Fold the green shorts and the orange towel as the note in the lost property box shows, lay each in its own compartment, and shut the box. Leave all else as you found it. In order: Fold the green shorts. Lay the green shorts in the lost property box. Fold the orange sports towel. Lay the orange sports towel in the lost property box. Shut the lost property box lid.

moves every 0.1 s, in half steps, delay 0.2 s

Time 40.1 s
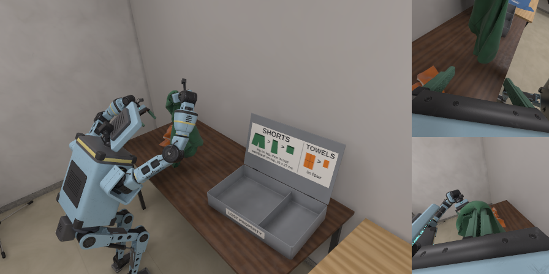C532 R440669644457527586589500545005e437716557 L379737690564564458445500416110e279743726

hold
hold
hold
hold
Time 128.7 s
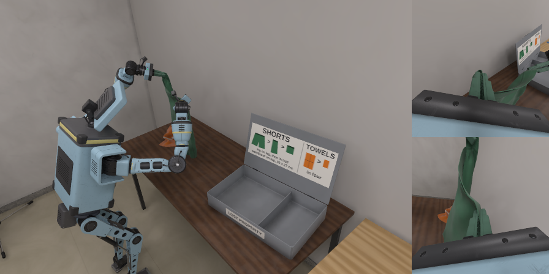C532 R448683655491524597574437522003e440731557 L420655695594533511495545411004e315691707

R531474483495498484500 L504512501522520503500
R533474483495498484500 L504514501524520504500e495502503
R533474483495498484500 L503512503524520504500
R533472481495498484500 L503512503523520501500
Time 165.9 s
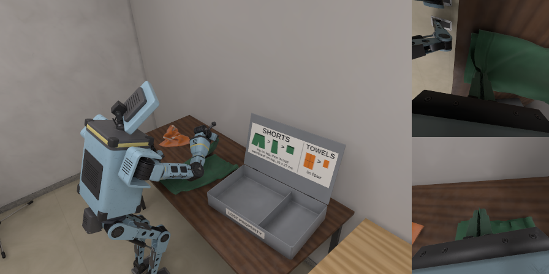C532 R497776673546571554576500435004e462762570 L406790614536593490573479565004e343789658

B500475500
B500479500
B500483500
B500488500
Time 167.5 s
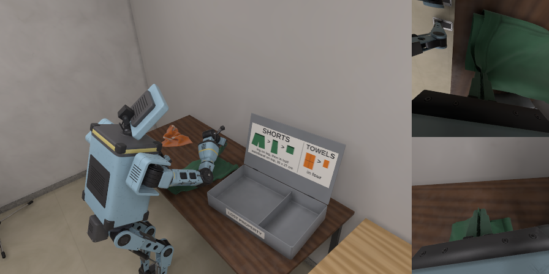C532 R510778659545572552576500435004e472762558 L417792601535593490574479564004e353789646

R525538474492504506500 L512524481503502503500
R523540476492504506500 L512526483504502501500
R520542477493504508500 L509528484506504502500
R519542479494504506500 L509528484505504504500
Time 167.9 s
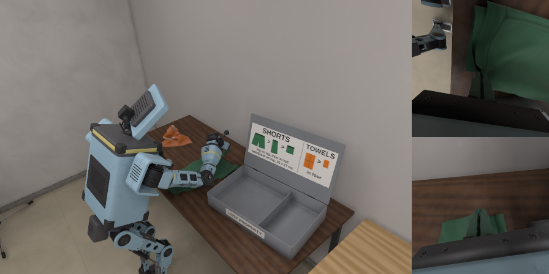C532 R514787654543577547574500433004e472764555 L420797597534594493575478563004e354790643

R521544481494504504500 L511526487503502503500e508500494
R519546485494502504500 L508528488503500503500e506500496
R517546487494502504500 L506528489505500504500e505502491
R514546488494502504500 L504530487505500504500e506502489
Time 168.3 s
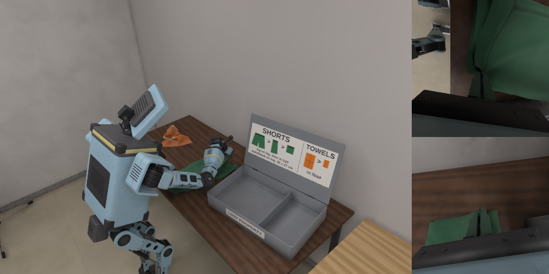C532 R519797650540581542572500431004e472765554 L422803594531595496576478561004e356790642

R514548490496502505500 L506530489505500504500e504504489
R515548492497504503500 L505528491505500504500e497510478
R513540494497502503500 L502524492503500505500e491512474
R507528498497502501500 L499518496501500503500e492510479
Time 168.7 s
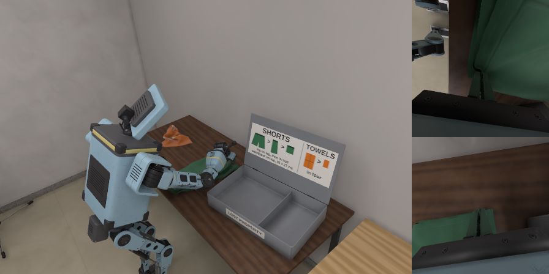C532 R522807647538584539571500429004e471766554 L424810592528596500577477560004e356792638

R503514499 L501510498e495506490
R500504500 Le499502496
hold
L498500499
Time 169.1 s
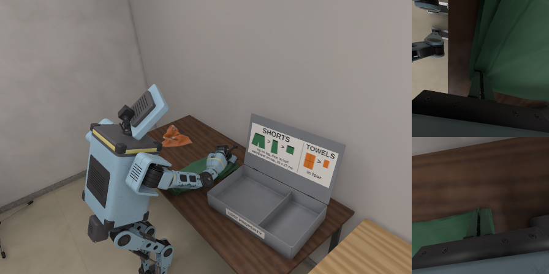C532 R522811647538585537570500429004e471766555 L424812592528596501577478560004e355793636

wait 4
R502506501 L497506495
R503512499 L496510492e490506484
R503510499 Le490506484
hold
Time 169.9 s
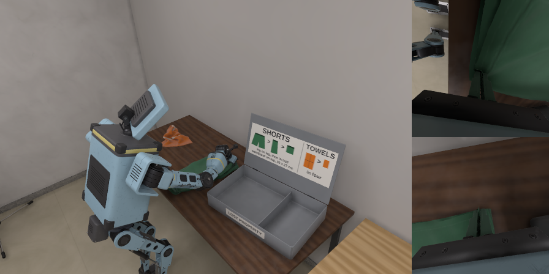C532 R523812647538585537570500429004e471766555 L423813591528596501577478560004e354794634

L498502499
hold
R500500500500500500521 L498502499499500502521
hold
hold
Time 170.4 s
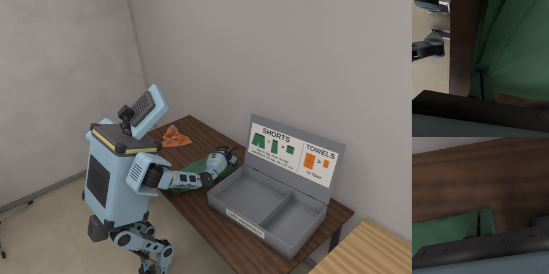C532 R523813647538585537570500429004e471766555 L423813591528596501577478560004e353794633

hold
hold
hold
hold
R507490492 L491490489e496506480
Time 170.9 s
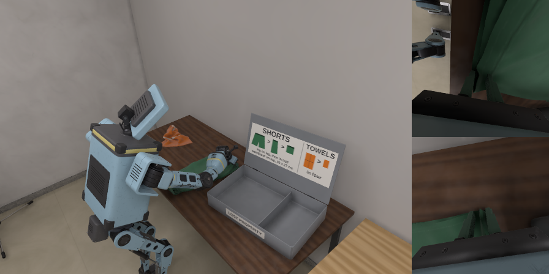C532 R523813646538585537570500429025e471766555 L423814591527596500577478560025e353794633

R512478483 L484478478e493512462
R509466480499496502500 L483468480502504501500e506504475
R499458483497494501500 L489460490504510499500e533486521
R492448487497492501500 L493460502504514499500e556462568
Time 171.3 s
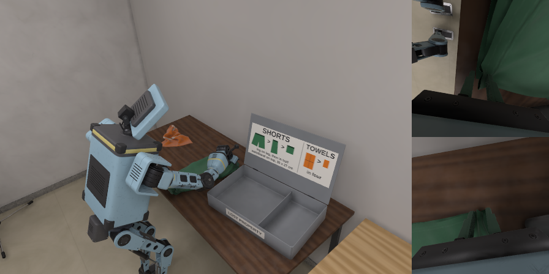C532 R524808644537585538571500430025e473766552 L420809587527596500578478559025e353795629

R483446488497490501500 L491462514504516501500e559448584
R475442486497490501500 L485462520504516501500e544448577
R471442480497490503500 L480464523504516501500e530454564
R474450483497492503500 L483472522504514501500e516466549
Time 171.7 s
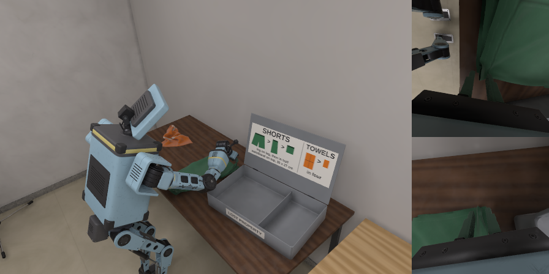C532 R521796641534586539576499435025e476765548 L418801589527596501584476549025e364786644

R481462488499494502500 L488480519502510501500e506478533
R489480494 L493490510e503490518
hold
R500500500
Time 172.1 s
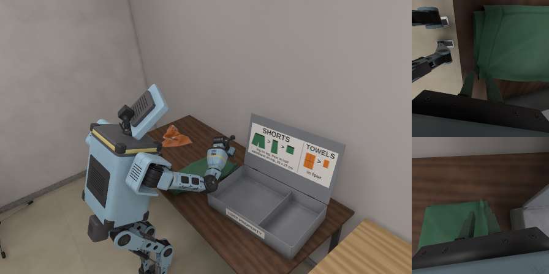C532 R517788638531586540579500438025e478764545 L415796593527596500587475542025e367781652

hold
R498500499500500500540 L499500502500502500540
R489500494498496499540 L498500508501508503500
R479502487497490501535 L497500516505516504500
R469502479496486501500 L495500522507526504500
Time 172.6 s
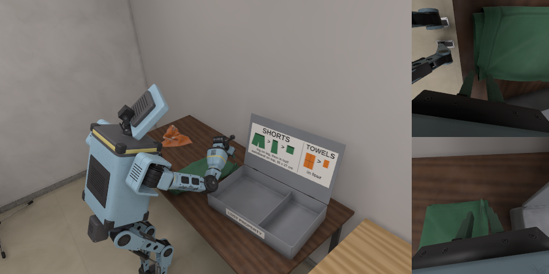C532 R516788637531587539579500439046e478764545 L415796594527596500589476540042e366780652

R460502475496484501500 L492500525507532504500
R454502475495482503500 L491500527507534504500
R454502473495482503500 L491498527509534505500e495470536
R455502475495482503500 L491498527508534507500e497468537
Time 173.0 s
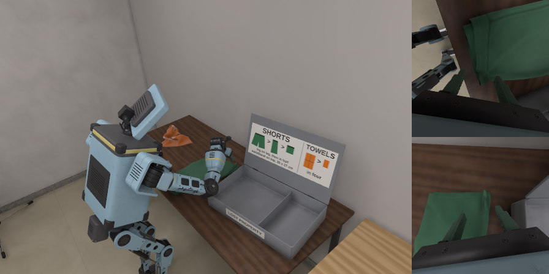C532 R508788632525588540586499449066e478767539 L413796599524597500596477517065e365776659

R458504474495482503500 L493500527508534507500e499460542
R458502474495482503500 L493500527509534505500e504452545
R455500475495482503500 L492500525507534504500e506444546
R455502475496482501500 L493500523506534506500e504444541
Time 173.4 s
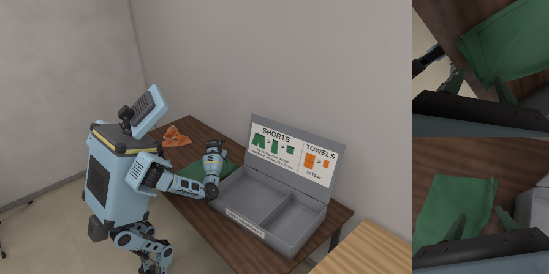C532 R498788627518590540592499461066e478769534 L412796605520598501598480490065e365767668

R457502476496482501500 L493498523508534507500e501456530
R457502476495482503500 L493500521509534505500e497470522
R457504476493482502500 L494502519507534504500
R459502476495482503500 L494498519506534506500
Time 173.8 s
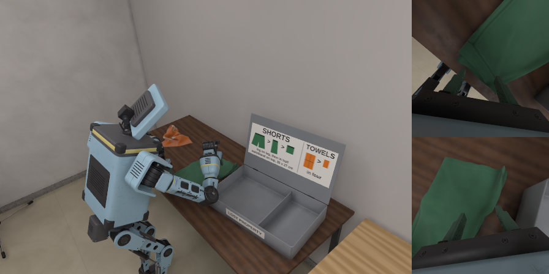C532 R488788621512591540597498474066e477771529 L410796610517599503592486464065e365758675

R459502476495482503500 L492498518508534507500
R459502476495482503500 L493500517509534505500
R459502478496480501500 L494500513509534505500
R459502478496482501500 L494500511509534505500
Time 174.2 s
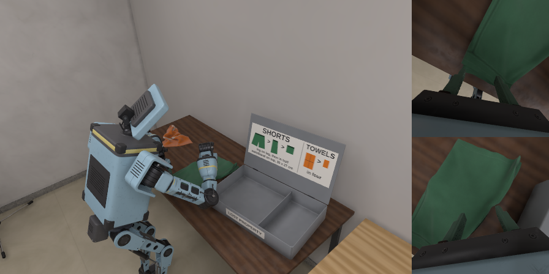C532 R479789616506593537599499488066e477772526 L408796614514599505580492440065e364753678

R459502478495482503500 L494500511509534505500
R459502478495482503500 L495500509507534504500
R461502479496482499500 L496500507506534502500e499478510
R461502479499482497500 L498500506504536499500e496478513
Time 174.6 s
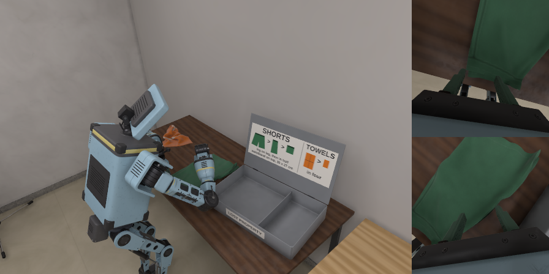C532 R470789611500594535600500502066e477773523 L407796616512599508562499421065e365750680

R460504481501484498500 L498502506503536497500
R460506481499484497500 L496502505502534494500
R462506481499484497500 L497502503502534494500
R462508481501484498500 L497504503504536495500
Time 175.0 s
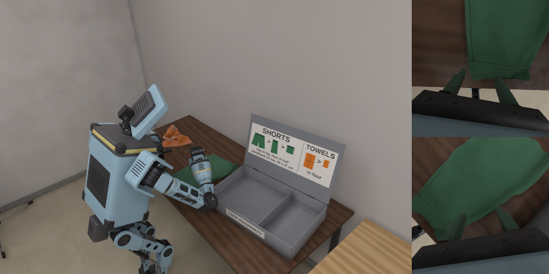C532 R462790607498594534599497514066e476774521 L407796617517598507538500408065e363746682

R462508481501484496500 L499502502504536495500
R462508481501482496500 L497502503504534495500
R462510481499482497500 L497504503504534495500
R461510483499484497500 L497506501503536497500
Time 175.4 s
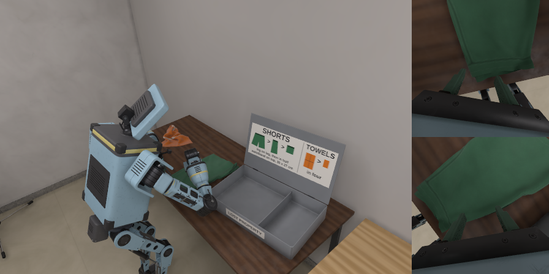C532 R453791603496594535596494527066e475775518 L406797618522597505512502401065e360744684

R463512484501484498500 L497506501501536496500
R463512484501484496500 L497506501502534494500
R463512484501484496500 L497506501504534495500
R463514484501484498500 L498506499504536495500
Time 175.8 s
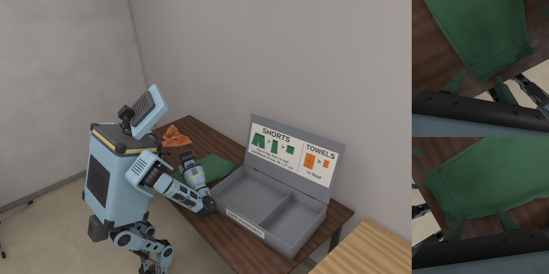C532 R445794599494594534592492539066e473777516 L405798618526597500486504401065e355742686

R463514484499482497500 L496508499503536497500
R463514484499482496500 L496508499501534496500
R463514486501484496500 L496508499502534494500
R463516486501484498500 L496508499504534495500
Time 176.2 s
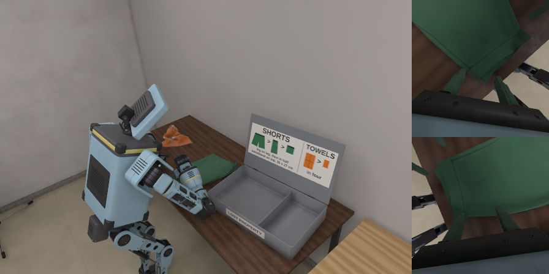C532 R437797596492594533586489550066e471778514 L405800618529596495460507409065e352740688

R463516486501484498500 L497508497504536495500
R464516486501484498500 L497508497504536495500
R464514486499484497500 L495508496503534497500
R472512489499486497500 L497506497501526496500
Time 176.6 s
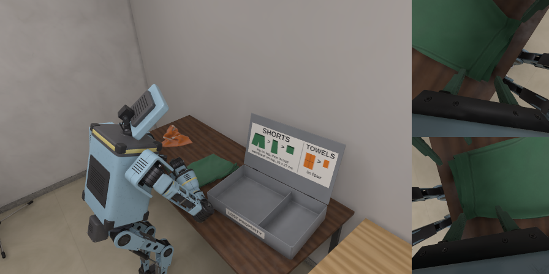C532 R429800593490594533579487560066e469780513 L404801617531595489437512423065e349738689

R479510493501490498500 L499504497501520496500
hold
R496500499 L500500500500502500500
hold
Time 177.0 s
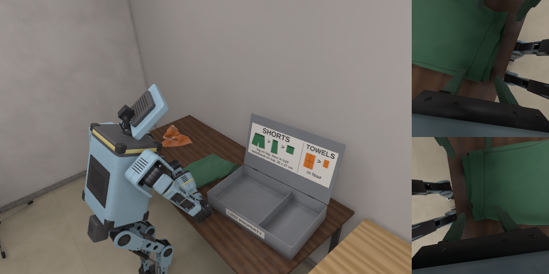C532 R424803591489594532574486566066e468781513 L404802617531594486426514434065e348737690

R500500500
R500502500500500500503 L500502500500500500515
R502512501 L502512501
R501524503 L502526501
R501538503 L503538503
